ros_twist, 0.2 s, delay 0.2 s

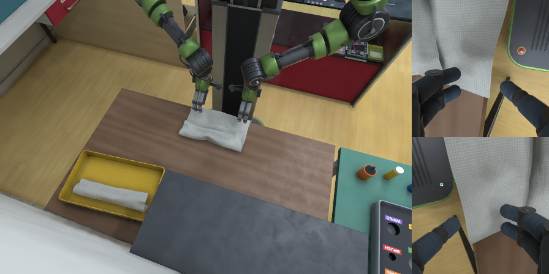R 166 -107 30, 38 -2 -93, 92 -5 38, 46, tips 0 -32 146, 12 31 147, -12 31 147. L 167 86 31, 40 -1 -92, -92 4 -40, 45, tips 0 32 146, 12 -31 147, -12 -30 147. Base. Camera 763 120 902, -45 -16 -88, -29 96 -2

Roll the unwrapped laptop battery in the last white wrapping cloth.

right_twist: {linear: {x: 0.000, y: 0.004, z: -0.003}, angular: {x: 0.00, y: 0.00, z: 0.00}}
right_gripper: {position: 0.046}
right_thumb: {thumb_x: 0.000, thumb_y: 0.000, thumb_z: 0.000}
right_index: {index_x: 0.000, index_y: 0.000, index_z: 0.000}
right_middle: {middle_x: 0.000, middle_y: 0.000, middle_z: 0.000}
left_twist: {linear: {x: 0.000, y: 0.000, z: 0.000}, angular: {x: 0.00, y: 0.00, z: 0.00}}
left_gripper: {position: 0.045}
left_thumb: {thumb_x: 0.000, thumb_y: 0.000, thumb_z: 0.000}
left_index: {index_x: 0.000, index_y: 0.000, index_z: 0.000}
left_middle: {middle_x: 0.000, middle_y: 0.000, middle_z: 0.000}
cmd_vel: {linear: {x: 0.000, y: 0.000}, angular: {z: 0.00}}
